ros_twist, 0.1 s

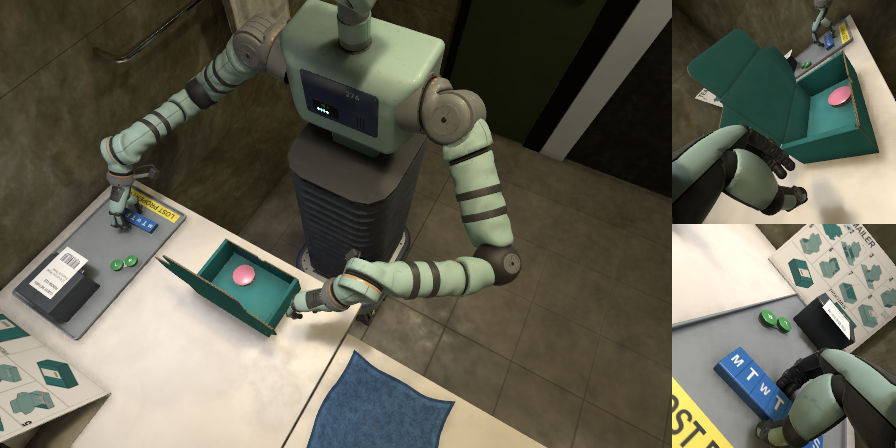R 475 -449 839, 0 0 -100, 100 7 0, 39, tips 13 13 104, 17 65 105, 4 65 105. L 479 132 933, 6 -8 -99, -61 79 -10, 20, tips 13 -23 105, 18 -55 106, 3 -56 105. Base. Camera 656 327 1757, -42 -26 -87, -50 87 -2

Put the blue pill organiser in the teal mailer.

right_twist: {linear: {x: 0.000, y: 0.000, z: 0.000}, angular: {x: 0.00, y: 0.00, z: 0.00}}
right_gripper: {position: 0.031}
right_thumb: {thumb_x: 0.000, thumb_y: 0.012, thumb_z: 0.000}
right_index: {index_x: 0.000, index_y: -0.020, index_z: 0.000}
right_middle: {middle_x: 0.000, middle_y: -0.018, middle_z: 0.000}
left_twist: {linear: {x: 0.000, y: 0.000, z: 0.000}, angular: {x: 0.00, y: 0.00, z: 0.00}}
left_gripper: {position: 0.020}
left_thumb: {thumb_x: 0.000, thumb_y: 0.000, thumb_z: 0.000}
left_index: {index_x: 0.000, index_y: 0.000, index_z: 0.000}
left_middle: {middle_x: 0.000, middle_y: 0.000, middle_z: 0.000}
cmd_vel: {linear: {x: 0.000, y: 0.000}, angular: {z: 0.00}}
